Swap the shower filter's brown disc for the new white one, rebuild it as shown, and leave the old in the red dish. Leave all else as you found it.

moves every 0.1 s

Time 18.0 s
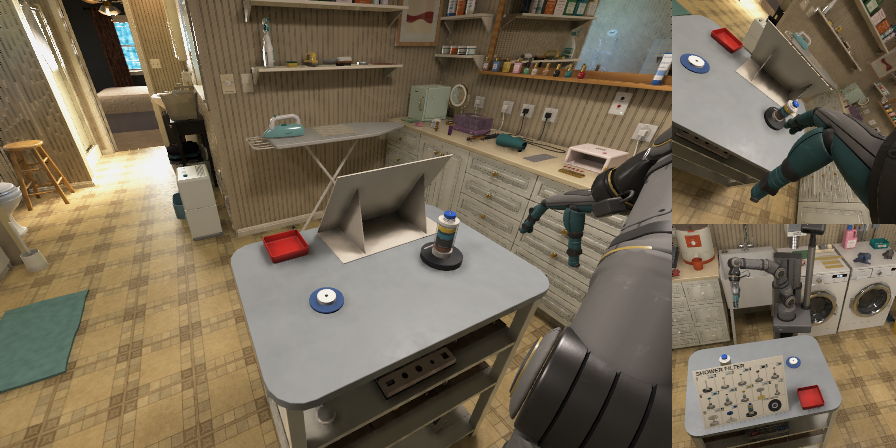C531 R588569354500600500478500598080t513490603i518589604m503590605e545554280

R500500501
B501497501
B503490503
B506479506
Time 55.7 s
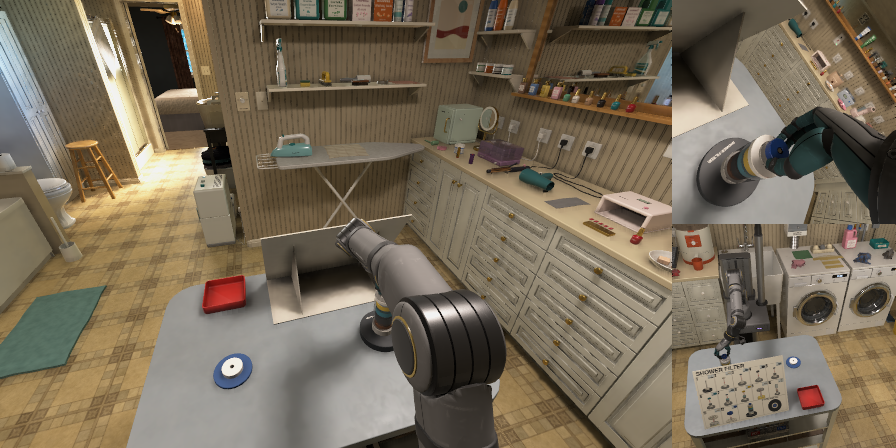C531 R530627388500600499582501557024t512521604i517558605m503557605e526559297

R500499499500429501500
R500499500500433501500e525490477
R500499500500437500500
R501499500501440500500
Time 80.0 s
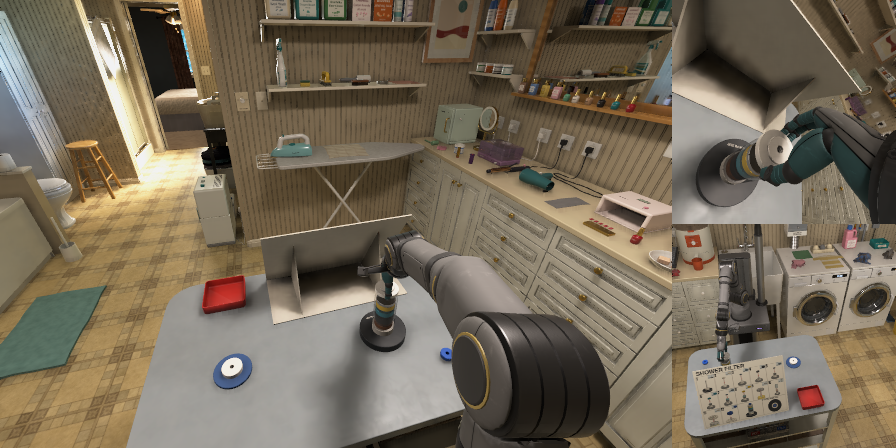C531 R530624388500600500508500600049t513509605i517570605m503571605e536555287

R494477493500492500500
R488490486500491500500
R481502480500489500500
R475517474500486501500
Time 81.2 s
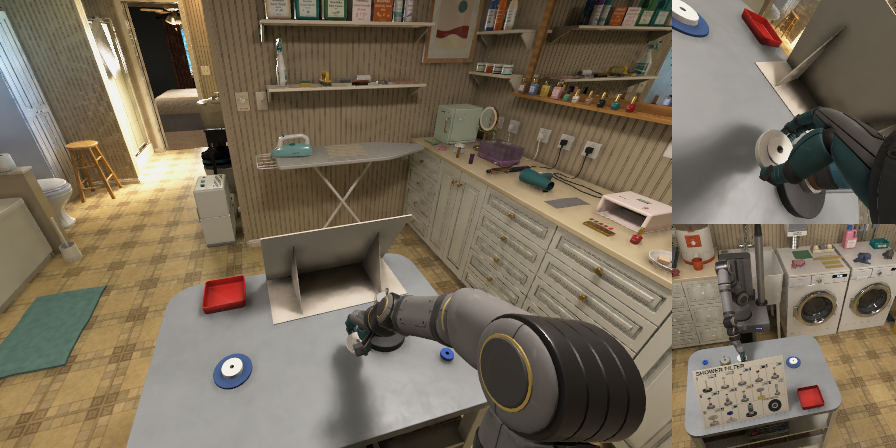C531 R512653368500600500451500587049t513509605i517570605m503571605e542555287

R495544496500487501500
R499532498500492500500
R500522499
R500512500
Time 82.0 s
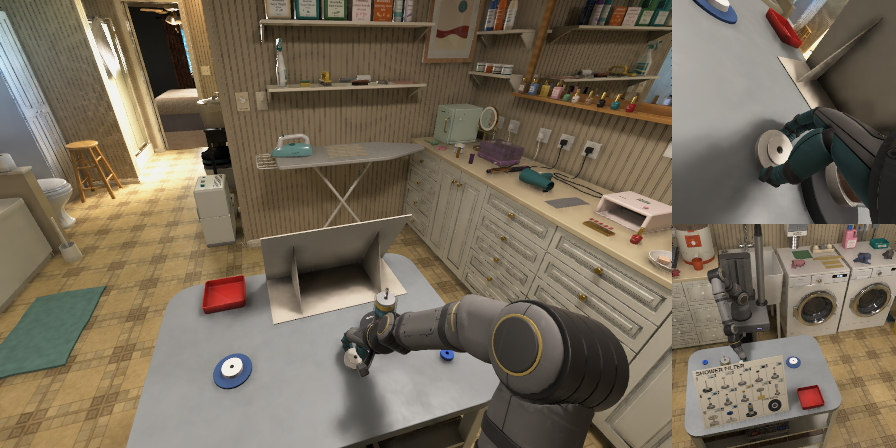C531 R511664367500600500443500582051t513507605i518571605m503572605e551562296

Rt500499500i500502500m500502500
Rt500498500i500503500m500503500
R500501501t500494500i500507500m500507500
Rt500493500i500509500m500509500
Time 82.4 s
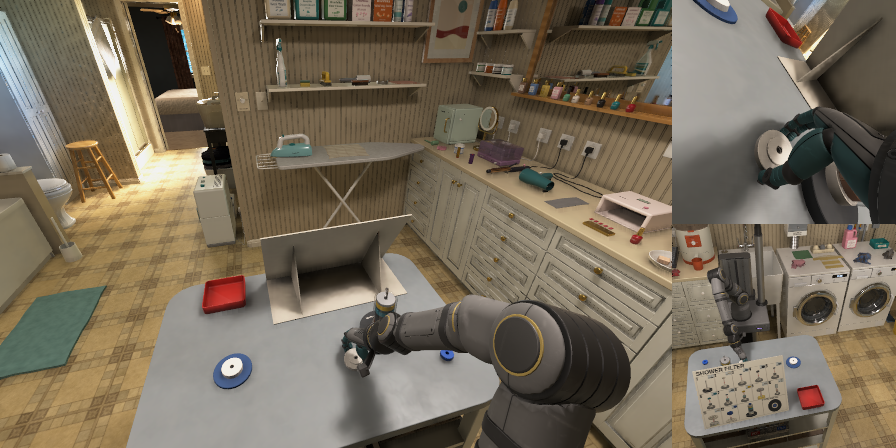C530 R511664367500600500443500582059t513503605i518575606m503576605e551562296

Rt500495500i500509499m500509500
Rm500507500
Ri500499500
hold
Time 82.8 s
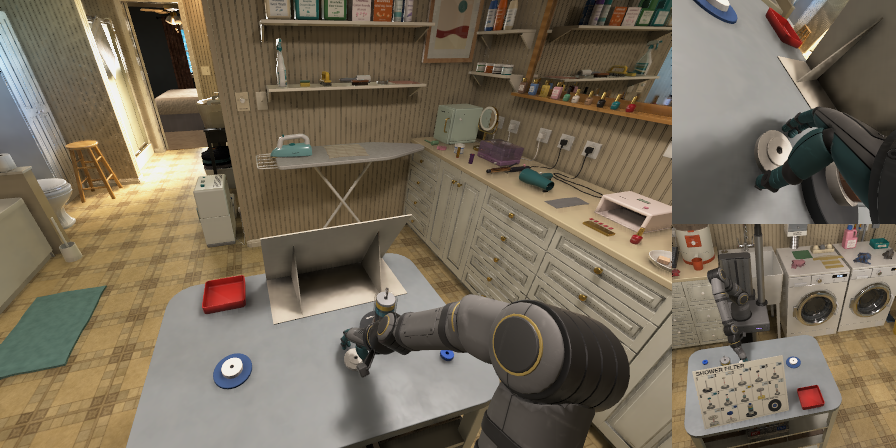C531 R511664367500600500443500582069t513500605i518581605m503582605e551562296

Rt500502500i500496501m500499501
Rt500507501i500494501m500496501
Rt500513501i500492501m500494501
Rt500498499i500501499m500497500
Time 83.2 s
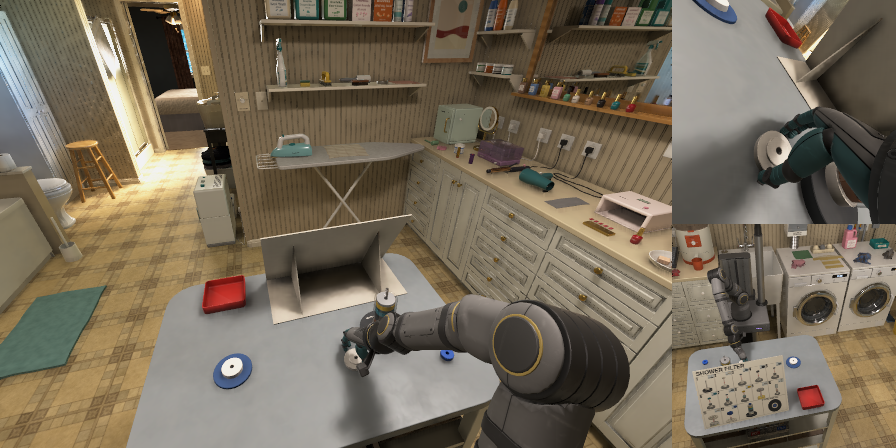C531 R511664367500600500443500582058t513506605i518574606m503579605e551562296

Rt500495499i500504499
Rt500492499i500506499
R501498500t500496500i500502500
R500492500500501500500t500499500
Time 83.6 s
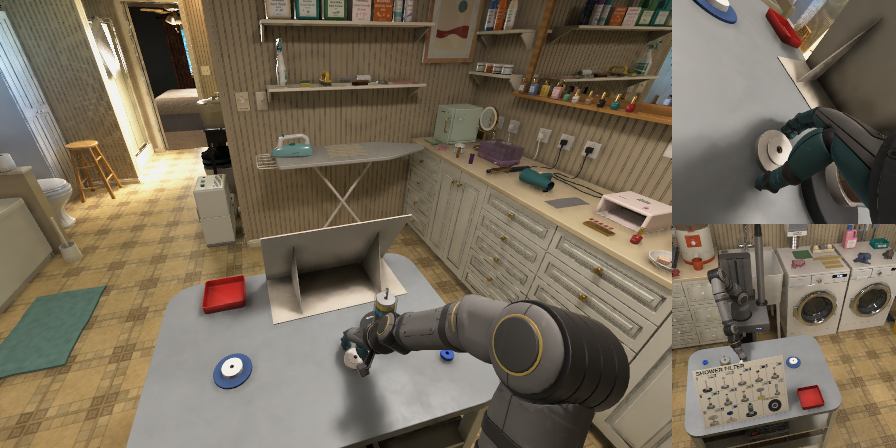C531 R511664367500600500443500582067t513499605i518579605m503579605e551562296

R501482500500503500500t500498500i500502500m501503500
R501472501500506500500m500503500
R502462503500511500500
R504453505500515500500i500501500
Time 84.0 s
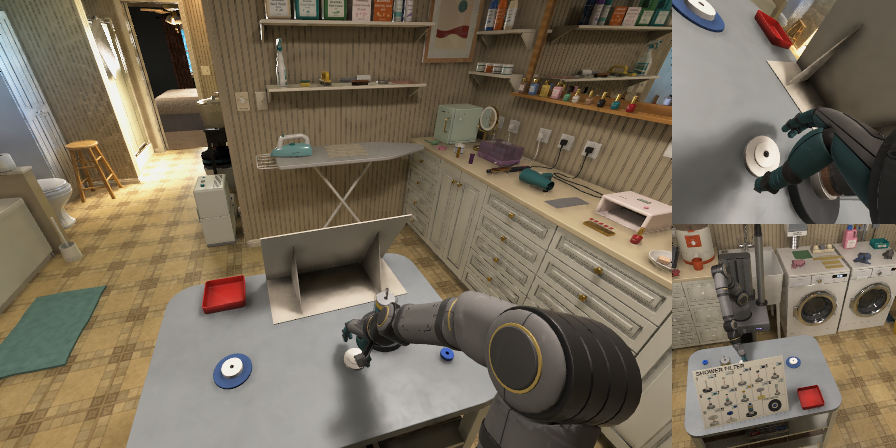C531 R511655368500600500449500586071t513497604i518581605m503581605e547558291

R507448508500519500500
R510446511500521500500
R514447515500523500500
R517449519500524500500
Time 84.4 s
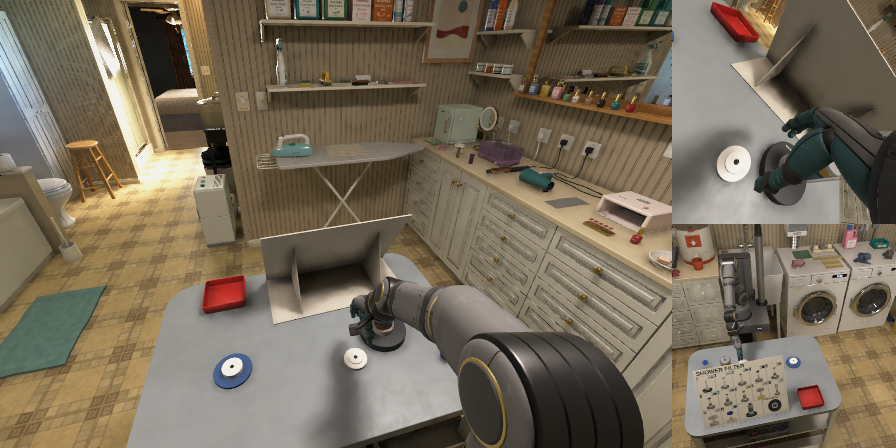C531 R515638371500600500470500596071t513497604i518581605m503581605e535553280

R521452522500524500500
R524455526500524500500
R527460528500522500500
R528467530500520500500
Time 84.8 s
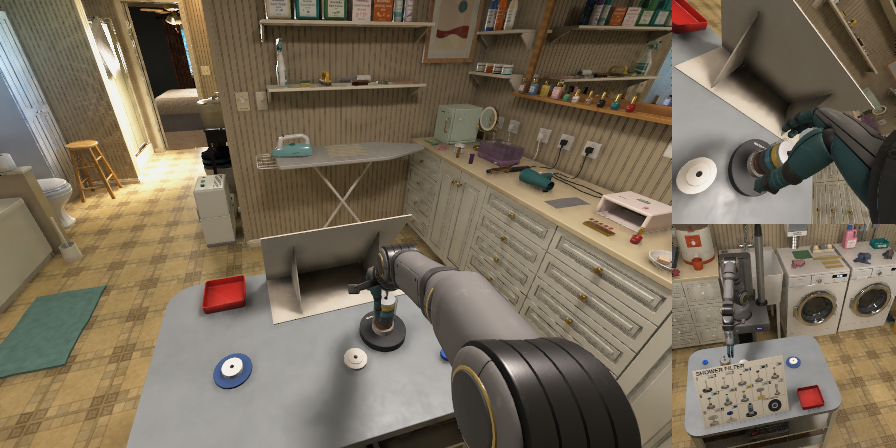C531 R522624379500600500496500600071t513497604i518581605m503581605e533552279

R527477528500516500500
R523487525500512500500
R518496520500509500500
R512503513
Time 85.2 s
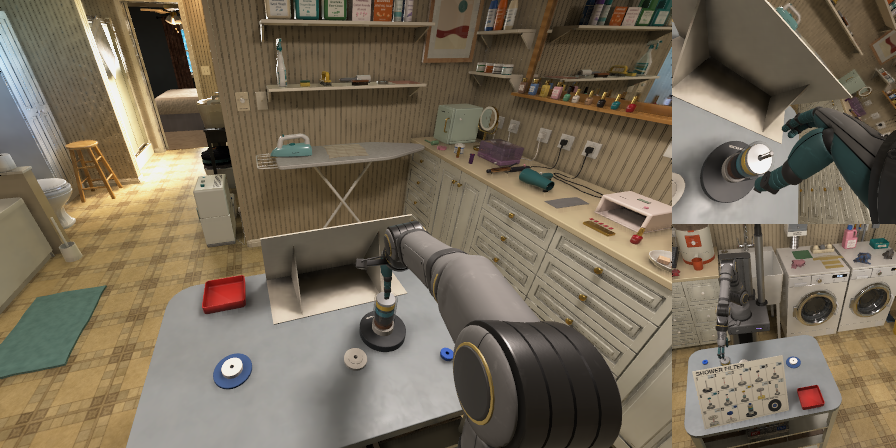C531 R529619387500600500510500600071t513497604i518581605m503581605e535554284

R506506507500503500500
R503505503
hold
hold
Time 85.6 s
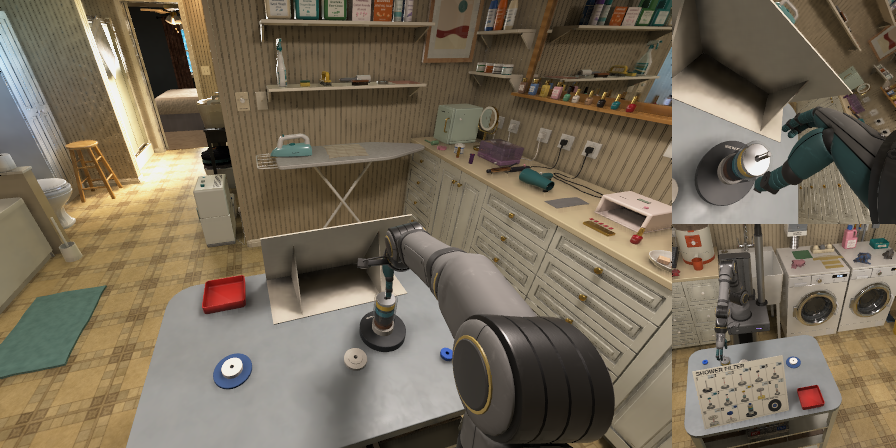C531 R530621388500600500511500599071t513497604i518581605m503581605e536554286

hold
R500506500
R500512501
R500522501
R500528501
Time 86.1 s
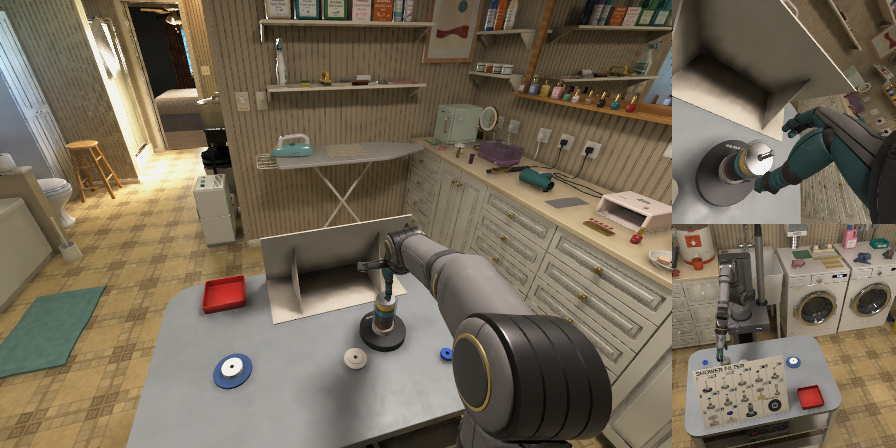C531 R530624388500600500511500599071t513497604i518581605m503581605e536555287

R500531500
R500530500
R500524500
R500517500
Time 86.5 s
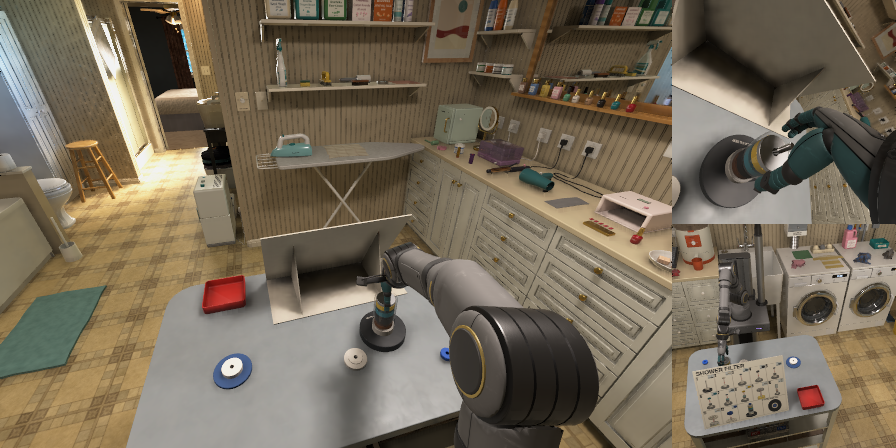C531 R530634388500600500511501599071t513497604i518581605m503581605e537556290

R501510500
R501504500
hold
Rt500503500i500496500m500497500
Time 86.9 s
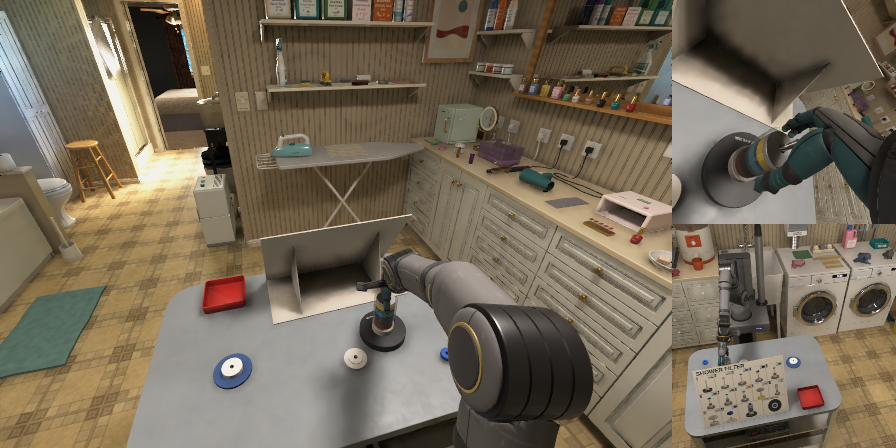C531 R530636388500600500511500599071t513497604i518581605m503581605e537556291

Rt500509500i500491500m500491500
Rt500512500i500487500m500488500
Rt500502500i500499500m500499500
Rt500505500i500497500m500499500
Rt500510500i500494500m500498500
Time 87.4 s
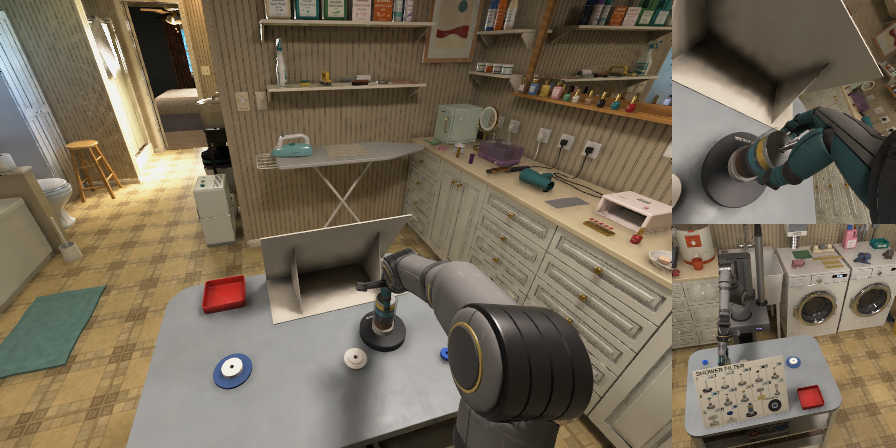C531 R530636388500600500511500599056t513505605i518574605m503574605e537556291

Rt501515500i500490500m500495500
hold
Rt501514499i499489500m500495500
Ri499489499m500495499
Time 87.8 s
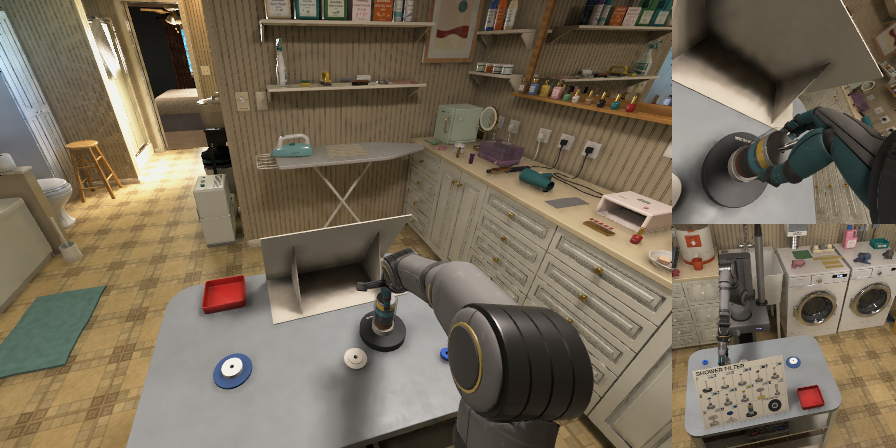C531 R530636388500600500511500599052t513507605i518572606m503572605e537556291

hold
hold
hold
R500495500
R500489500
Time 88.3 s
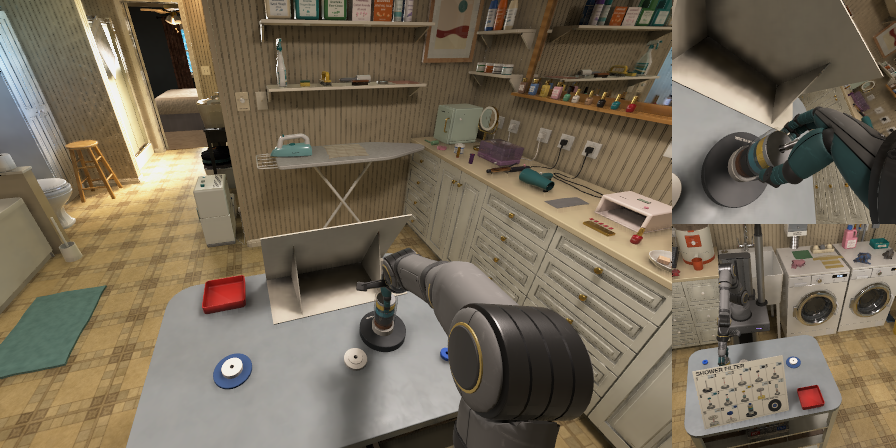C531 R530636388500600500511500599052t513507605i518571605m503571605e537556291

R500479501
R500471501
R500462501500498500500
R500455500500495500500
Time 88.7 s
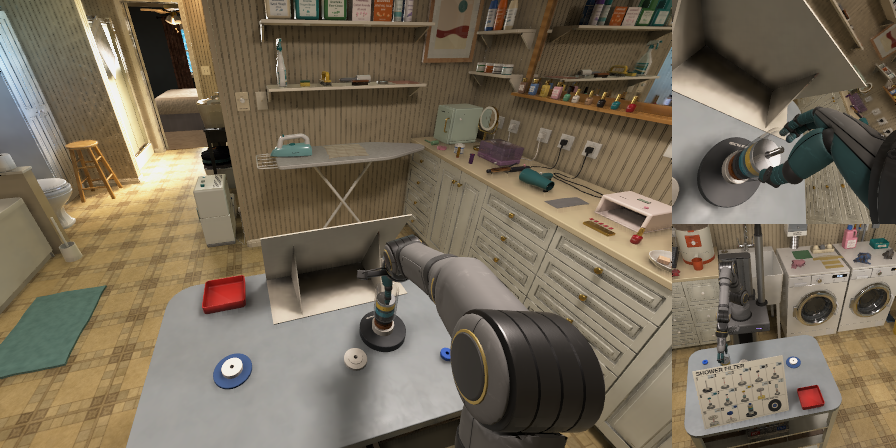C531 R530626388500600500511500599052t513507605i518571605m503571605e536555288

R500449500500492500500
R500448500500489500500
R500451500500488500500
R500457500500488500500
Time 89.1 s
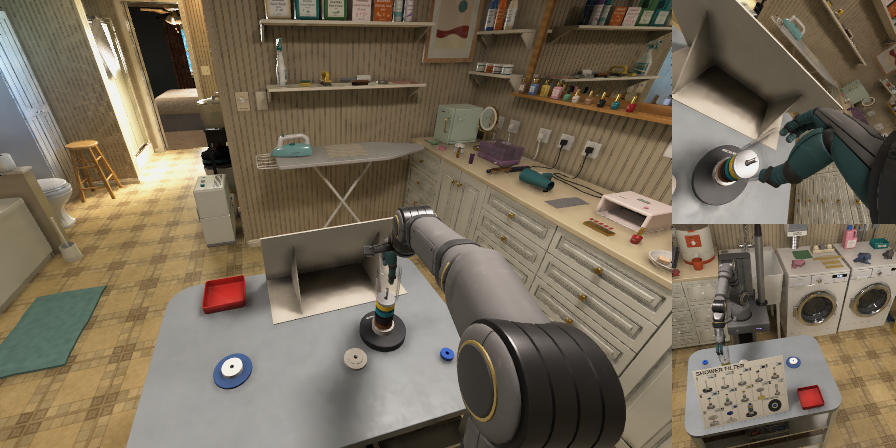C531 R530610388500600500499500600052t513507605i518571605m503571605e536554284

R499466501500490500500
R495475501500492500500
R489486500500492500500
R482495500500492500500
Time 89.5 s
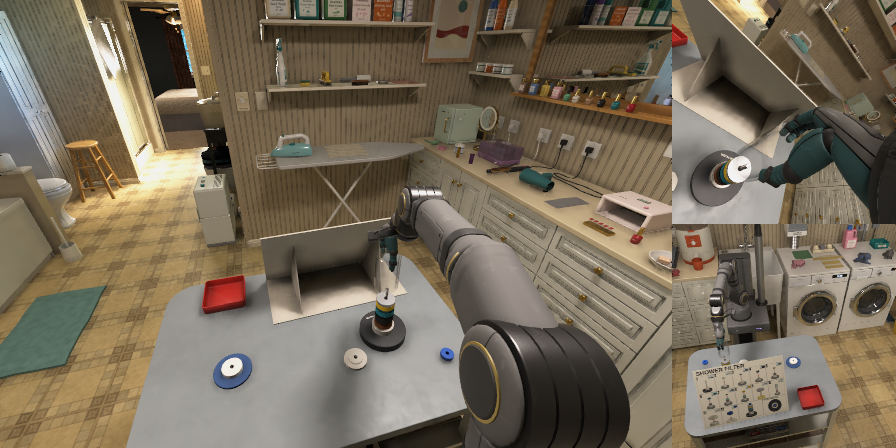C531 R528602388500600500489500599052t513507605i518571605m503571605e536554284

R474505499500490500500
R467513499500488500500
R460521499500485500500
R455527499500482500500e504504510
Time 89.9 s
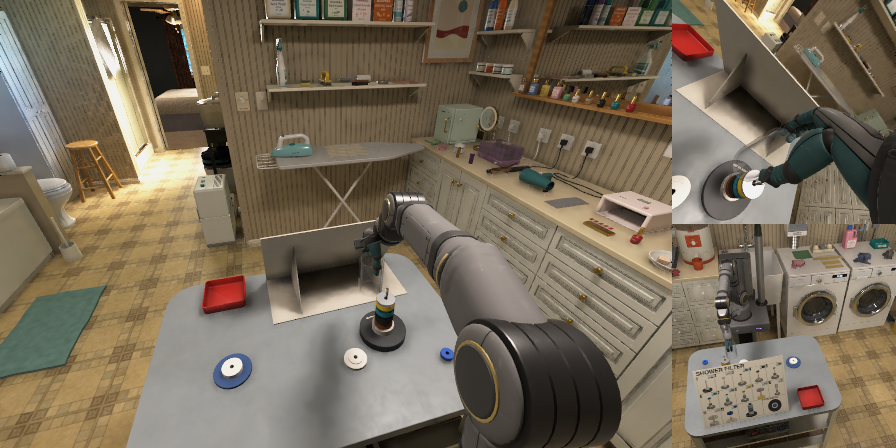C531 R517607388501600500476500597052t513507605i518571605m503571605e536554285

R454534499500481501500e506505514
R455538498500480501500e508507518
R457541498500480501500
R459543498500480500500
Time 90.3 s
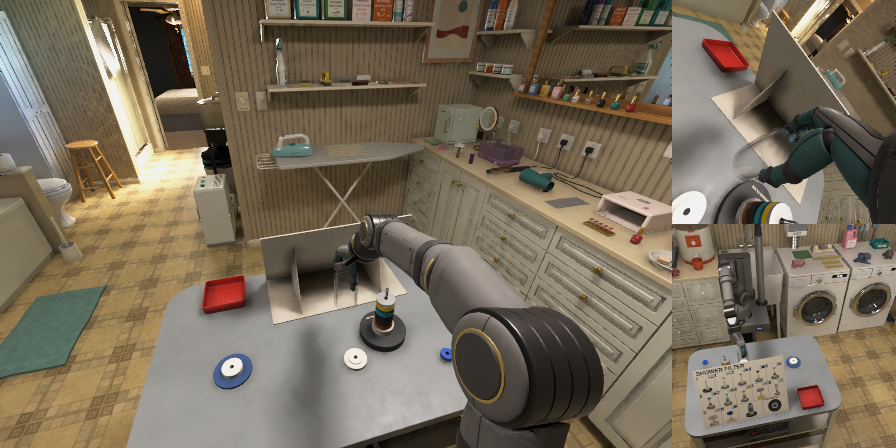C531 R503619387500600500455500589052t513507605i518571605m503571605e538556290

R463546498500481500500
R467548499500483500500
R474547499500485501500
R481545499500488501500
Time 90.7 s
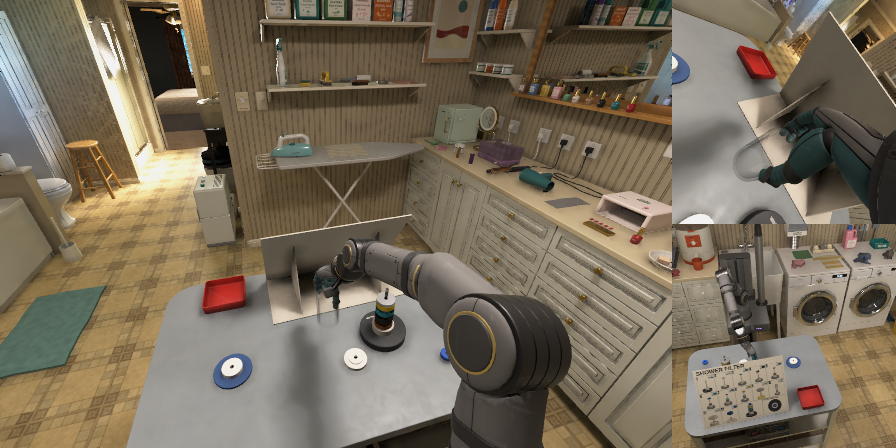C531 R493634386500600500439500579052t513507605i518571605m503571605e540561299

R489539499500490501500
R494532499500493500500
R498523500
R499516500500498500500
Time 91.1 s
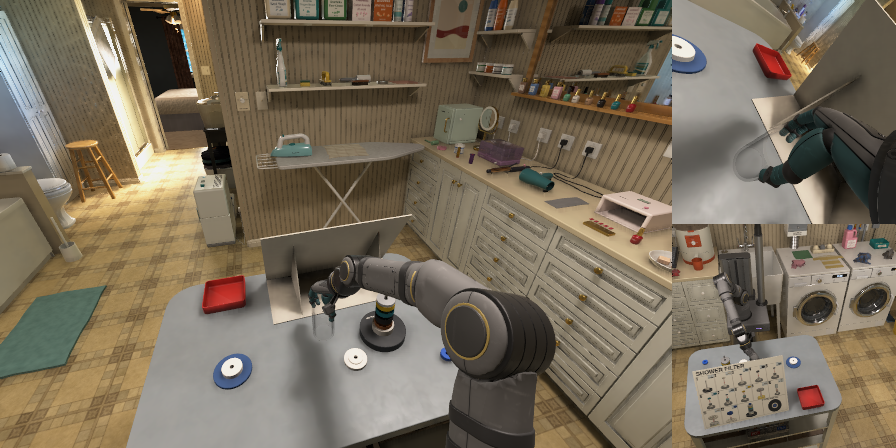C531 R490644386500600500433500574052t513507605i518571605m503571605e542565305

R500509500
R500505500t500511499i500493500m501498500
Rt500504500i500498500m500499500
Rt500499500i500501500m500501500
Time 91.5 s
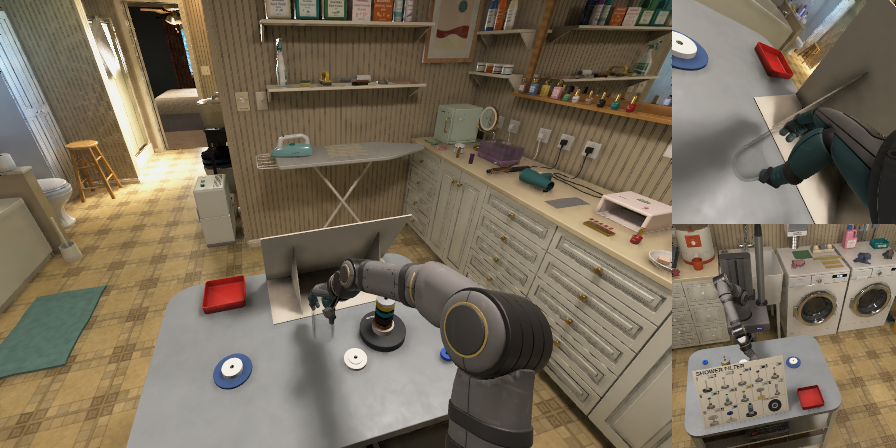C531 R490646386500600500433500574054t512506605i518572605m503572605e542566306

Ri500501500m500501500
Rt500498500i500501500m500502500
Rt500498500i500502500m500502500
Rt500494500i500506500m500506500
Rt500495500
hold
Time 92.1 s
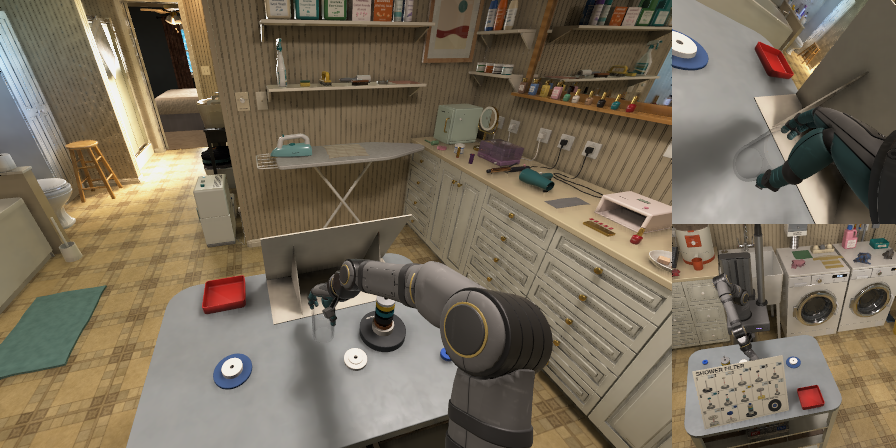C531 R490646386500600500433500574066t512500605i518579605m503579605e542566306

hold
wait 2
R501493500
R501485500t500499500i500501500m500502500
R503474500500502501500
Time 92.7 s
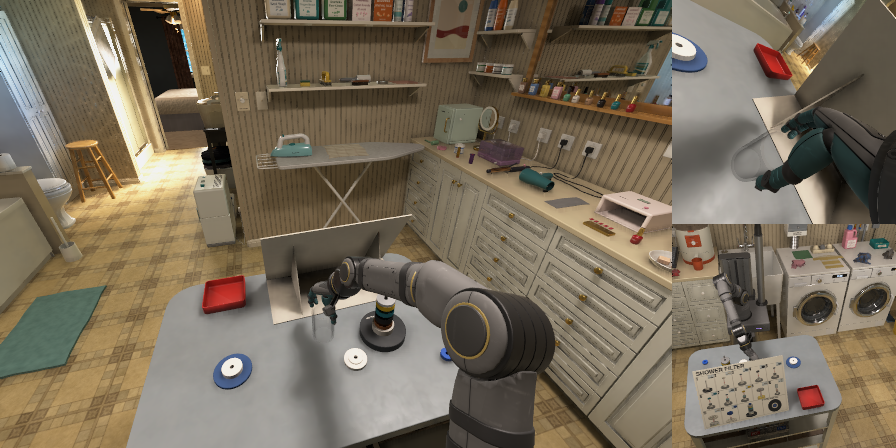C531 R490644386500600500433500574068t512499605i518580605m503580605e542565305

R507465501499504503500t500499500i500501500
R518459502497509505500
R529455502495513508500
R541457503494517510500
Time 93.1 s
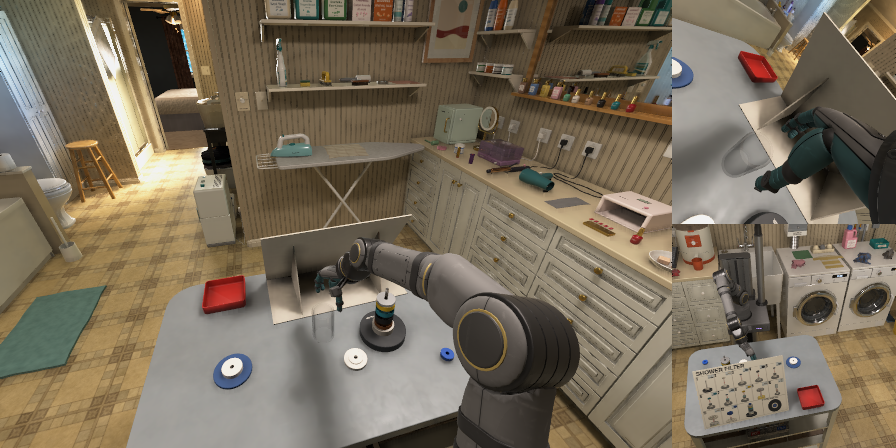C531 R496631387494600497441499580069t512498605i518580605m503581605e543562300

R548460502494519512500
R554467503494520512500
R557471503493521513500
R558477503493520512500
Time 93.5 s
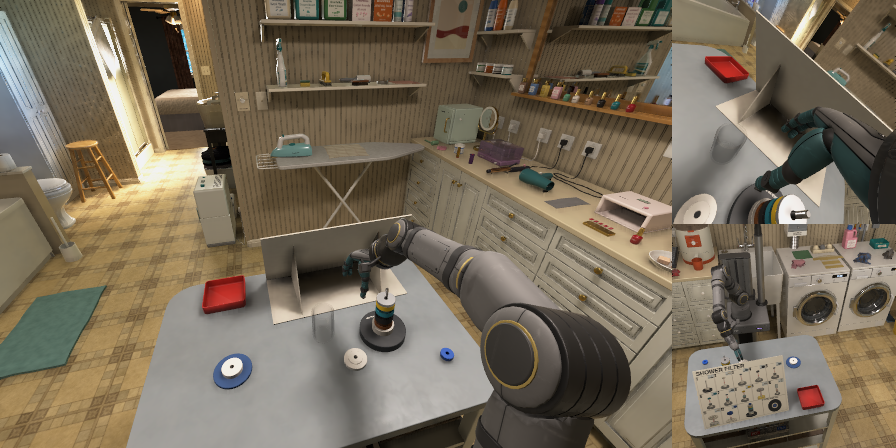C531 R512620387479598493460498592069t512498605i518580605m503581605e547559293

R557483503494518511500
R550491502495515509500
R542498502496511507500
R528505502498507504500
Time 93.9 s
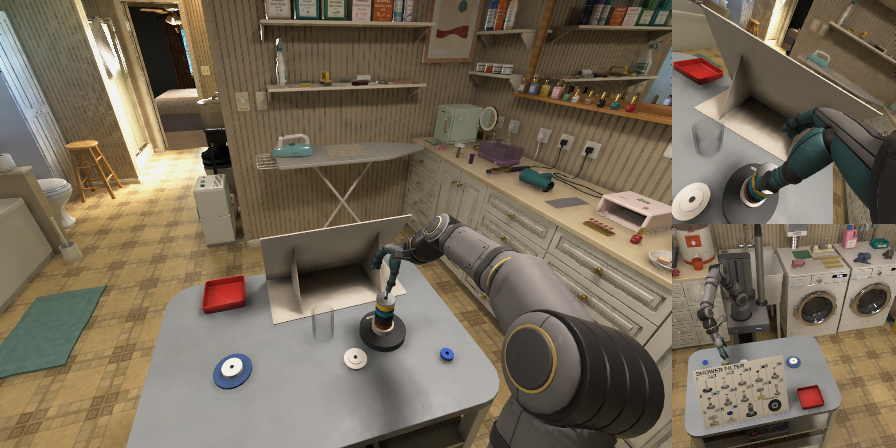C531 R528617388468595493476500597069t512498605i518580605m503581605e550559290

R517508501498504502500
R508507501499503501500
hold
hold
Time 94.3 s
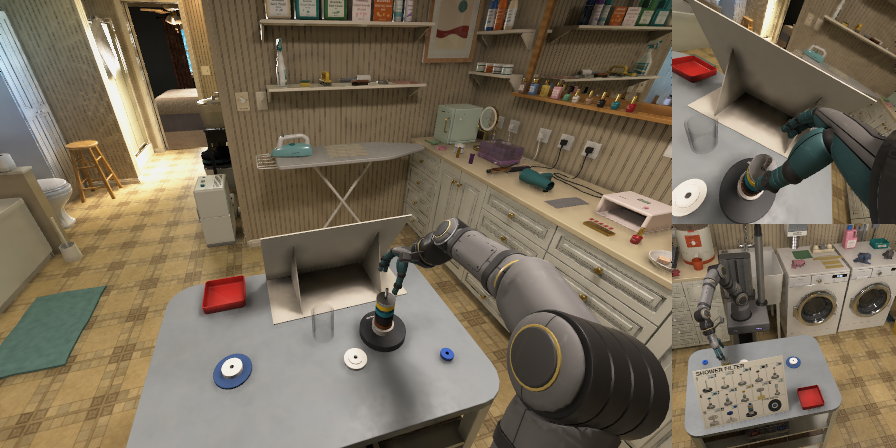C531 R531619388467594493479500598069t512498605i518580605m503581605e552559290

R500500500500500500500
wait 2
Rm500499500
Rt500498500i498503500m500490499
Rt500495499i497506499m501467485
Rt501493499i496507499m501461469
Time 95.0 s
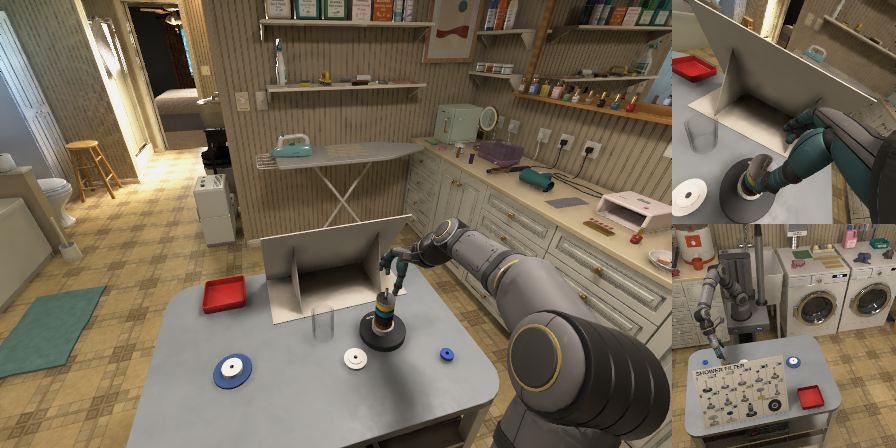C531 R531619388467594493479500598063t512495604i516585605m504558598e552559290

Rt501493499i497506499m502470461
Rt500495499i498503499m501487472
hold
hold
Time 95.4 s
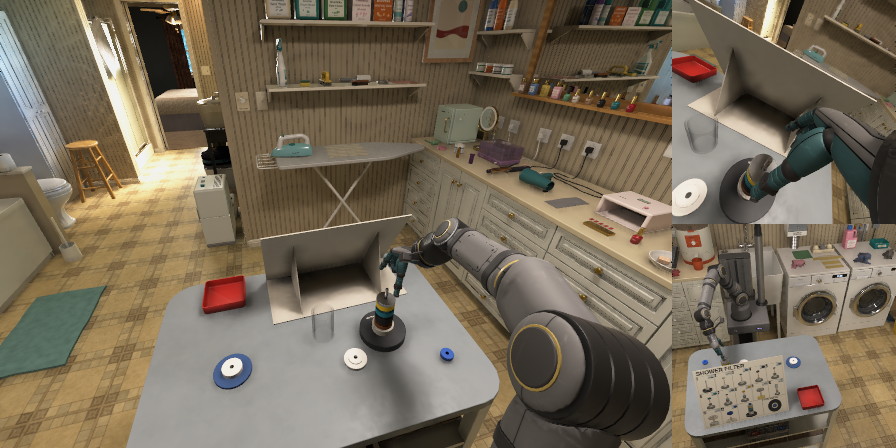C531 R531619388467594493479500598060t513489603i513587605m505537563e552559290

hold
R500507500t500505502i500495501
R500514500t500511501i500489500
R500526500t500511501i500496500e510506505
R500533501t500505500i500500499
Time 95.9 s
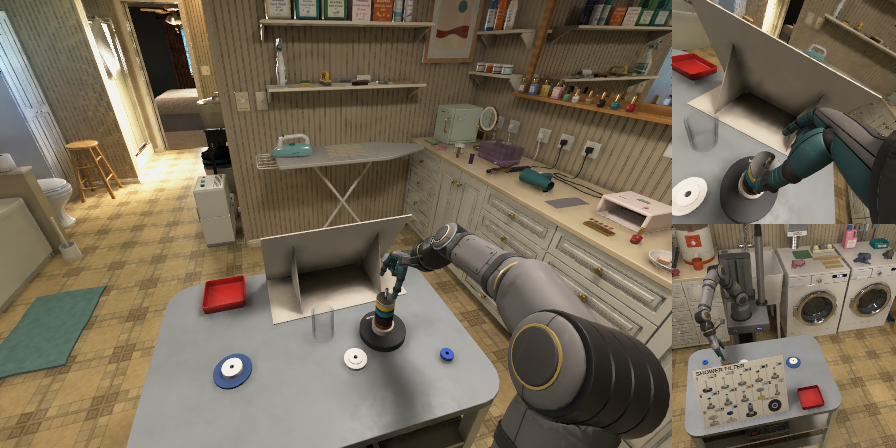C531 R531622388467594493479500598046t513498605i513577606m505537563e553560291

R500537501t500504500i500498500
R500536501m500500499
R500529500t500505501i500494501m500500497
R500520500t500502500i500499500m500500499
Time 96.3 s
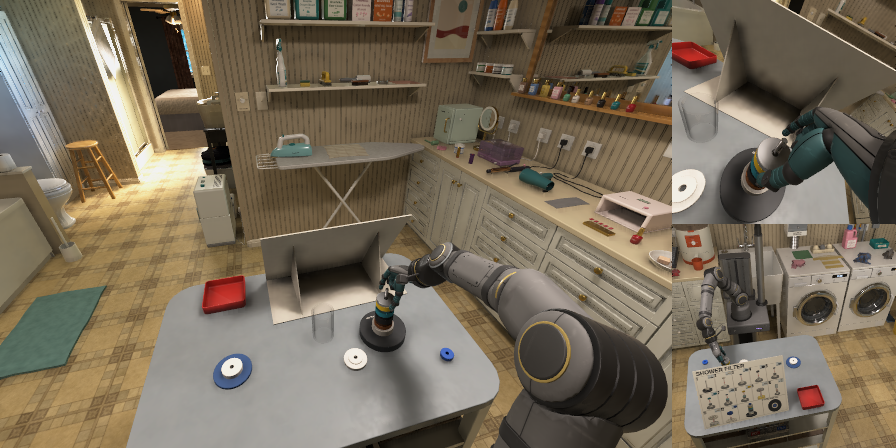C531 R531634388467594492479500598041t513502605i513575606m505537562e557563294

R500511500t500503500i500499500
R500505500t500504500i500498500m500500498
Rt500498500i500503500m500500501
Rt500502500i500498500m500499500
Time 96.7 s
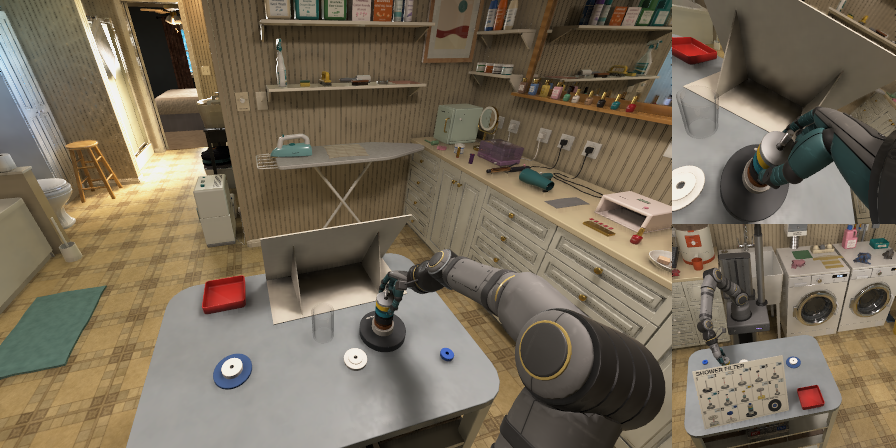C531 R531637388467594493479500598038t513505605i513575606m505537561e558564294

Rt500500499i500502499m500500502
Rt500506499i500495499
Rt500510500i500491500
Rt500506500i500489500
Rt500504500i500495500
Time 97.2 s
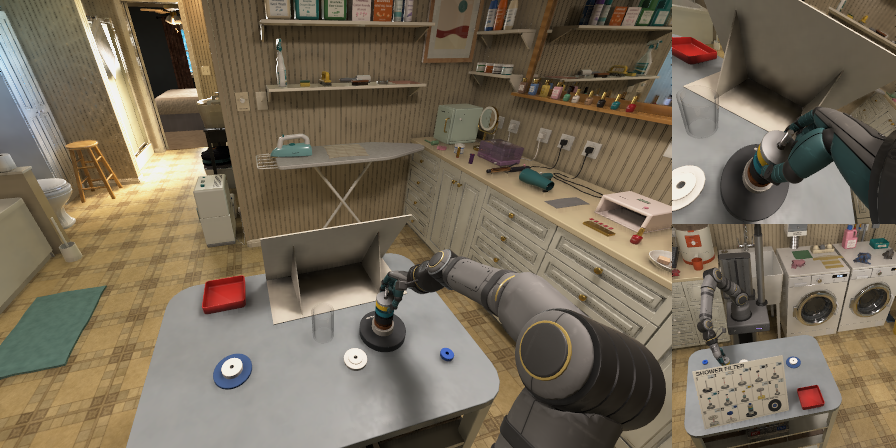C531 R531637388467594493479500598028t513512605i513567606m505537562e557564294

Rt500499500i500499500
Rt500505499i500496499m500500498
Rm500500497
Rt500506499i500494499
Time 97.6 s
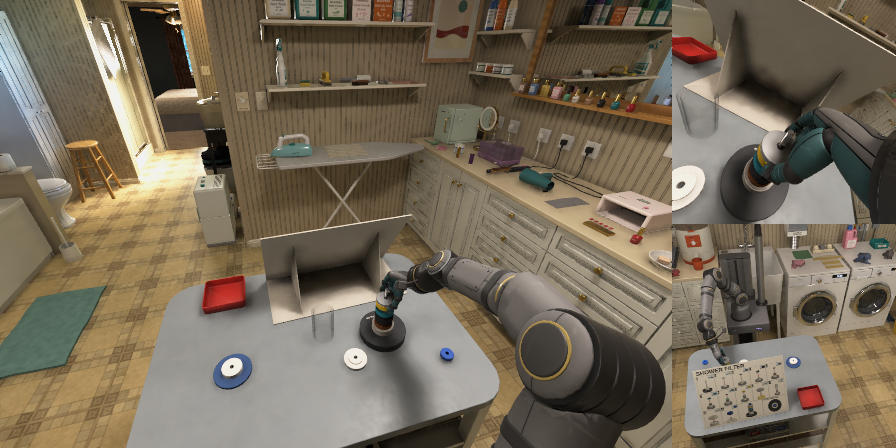C531 R531637388467594493479500598027t513512604i513567605m505537560e557564294

Rt500506500m500500497
hold
Rm500500497
hold
hold
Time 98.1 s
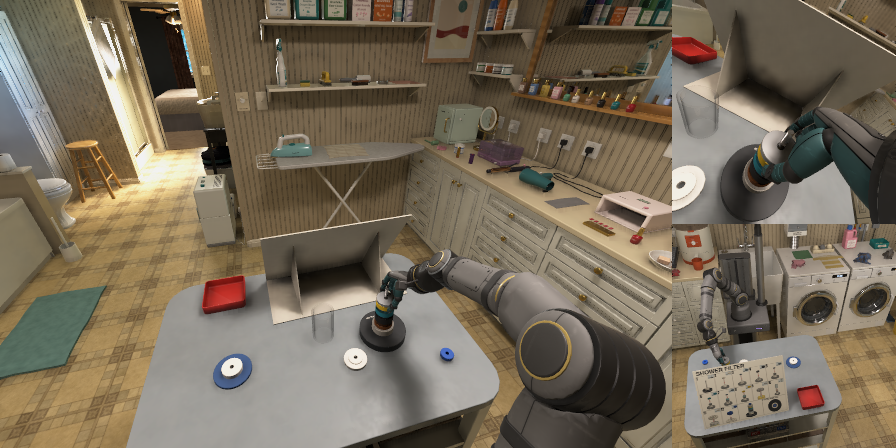C531 R531637388467594493479500598027t513512604i513567605m505537556e557564294

hold
R500496501
R500492501
R500485501
R500480500
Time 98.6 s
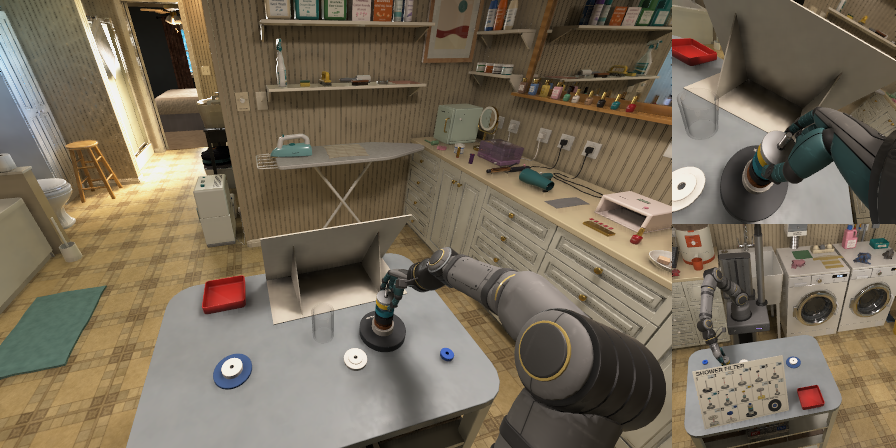C531 R530635388467594492479500598027t513512605i513566605m505537556e557563294

R500473500
R500469500
R500469501
R500471500
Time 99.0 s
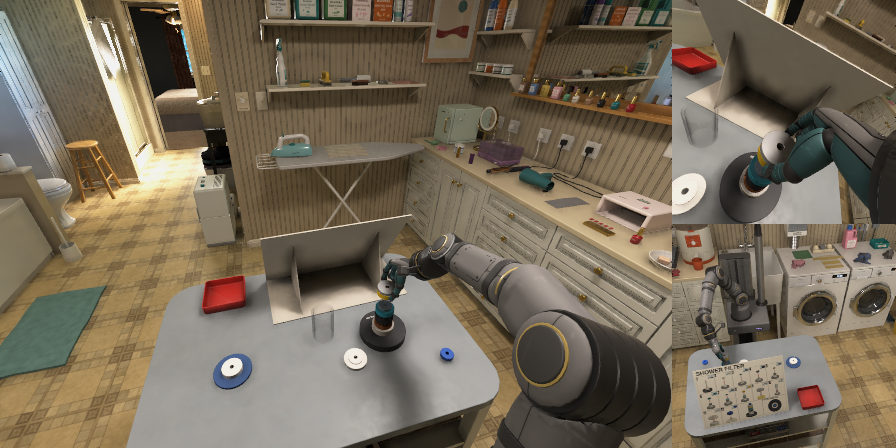C531 R531626388467594493479500598027t513512605i513566605m505537556e554561291

R500477497500499500500
R501482493
R502489488
R503496482
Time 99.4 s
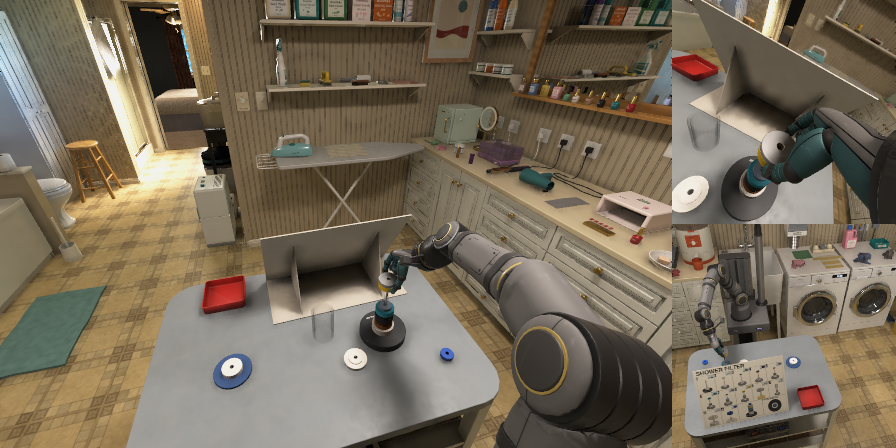C531 R531620386467594493478500598027t513512605i513566605m505537556e552559289

R503503477
R503509472
R503516467
R504523464500499500500
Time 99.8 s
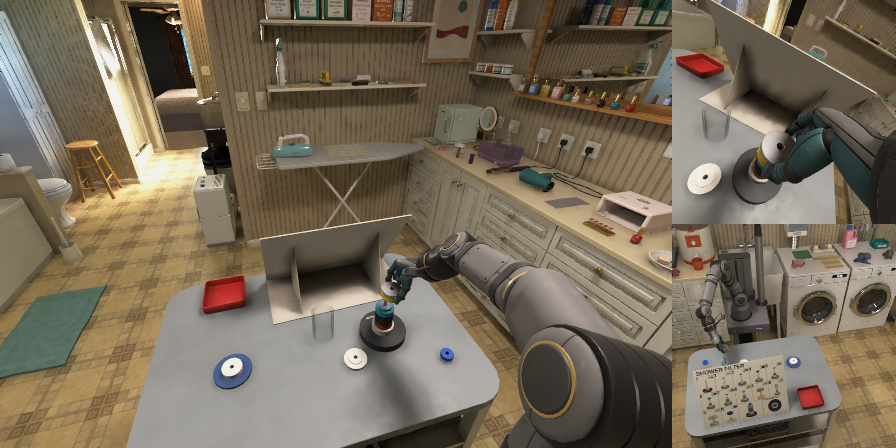C531 R532621378467594493478500598027t512512605i513566605m505537556e549556282

R504529463
R505534464
R505539466499499500500e499498488
R504542469
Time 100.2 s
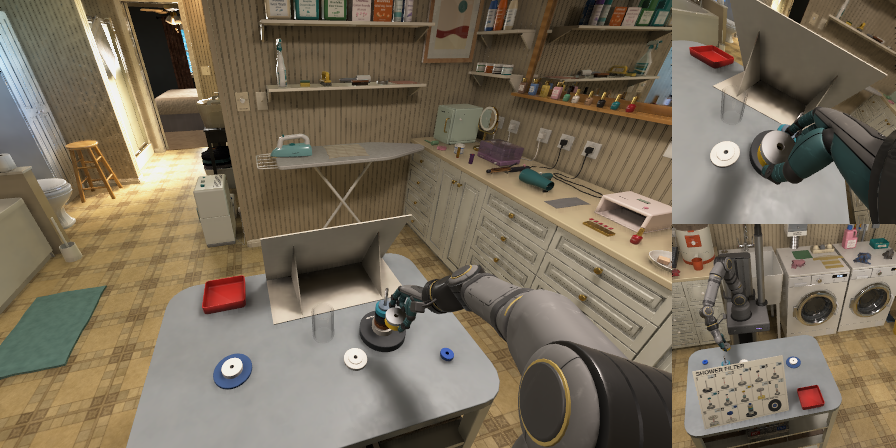C531 R533632367467594493478499597027t512512605i513566605m505537556e545553276

R503545473
R502546477
R502546482500499500500
R502544487
